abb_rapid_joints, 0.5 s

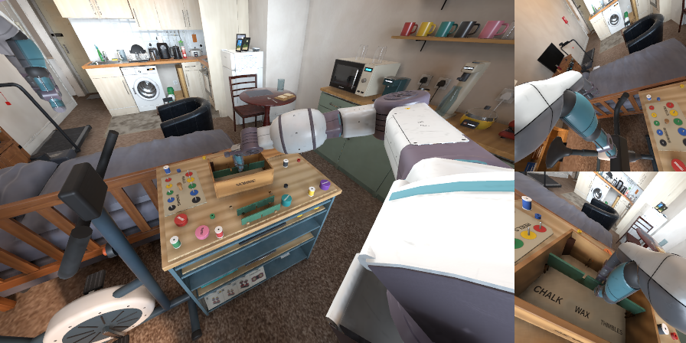R joints 109 76 -103 110 40 -57 79, 704 -493 84, 7 -3 -100, 90 -42 7, 0, tips 21 47 153, 30 68 154, 6 68 154. L joints 109 11 -47 83 41 -109 47, 832 -41 491, 0 0 -100, -100 0 0, 119, tips 22 14 152, 30 -130 154, 6 -130 154. Torso joints 471. Camera 179 -62 621, 52 -56 -64, -73 -68 0
T_ROB_R: MoveAbsJ [108.6,76.1,-103.4,109.6,39.8,-57.4,78.6], vmax, fine, tool0;
T_ROB_R: g_MoveTo 0.5;
T_ROB_R: Set_thumb [21.4,46.7,152.8];
T_ROB_R: Set_index [29.5,67.5,154.2];
T_ROB_R: Set_middle [5.6,67.6,154.1];
T_ROB_L: MoveAbsJ [108.6,10.9,-47.3,82.8,41.4,-108.6,47.0], vmax, fine, tool0;
T_ROB_L: g_MoveTo 119.0;
T_ROB_L: Set_thumb [21.5,13.5,151.9];
T_ROB_L: Set_index [29.9,-129.6,153.6];
T_ROB_L: Set_middle [5.8,-130.1,154.5];
Set_torso [470.8];

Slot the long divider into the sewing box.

T_ROB_R: MoveAbsJ [107.9,76.2,-103.4,109.5,39.1,-56.5,79.4], vmax, fine, tool0;
T_ROB_R: g_MoveTo 0.0;
T_ROB_R: Set_thumb [23.4,73.9,141.7];
T_ROB_R: Set_index [29.4,49.0,146.1];
T_ROB_R: Set_middle [6.6,58.6,150.1];
